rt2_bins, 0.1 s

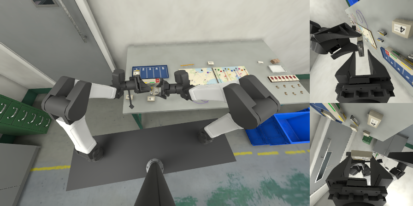R 382 -77 132, 34 86 -39, -92 21 -33, 54. L 389 -26 145, 15 -96 -25, 38 29 -88, 36. Camera 16 -9 706, 44 -6 -89, -14 -99 0

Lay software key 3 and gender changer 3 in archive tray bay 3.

0 130 125 125 128 131 125 105 129 133 130 128 128 129 133
